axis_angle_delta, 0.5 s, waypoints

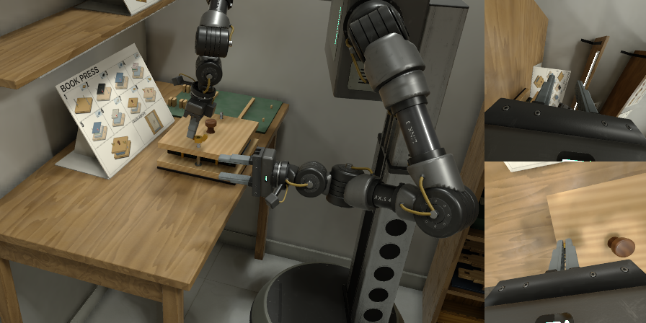R 500 22 137, 22 -4 -97, -19 -98 0, 4. L 379 295 198, 99 -16 -5, 5 1 100, 40. Base. Camera 294 1355 854, 3 -86 -51, -100 -7 6

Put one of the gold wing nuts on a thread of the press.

right position: 0.0 0.0 -1.1; gripper: 0.0
left position: 0.0 0.0 0.0
base: 0.0 0.0 0.0
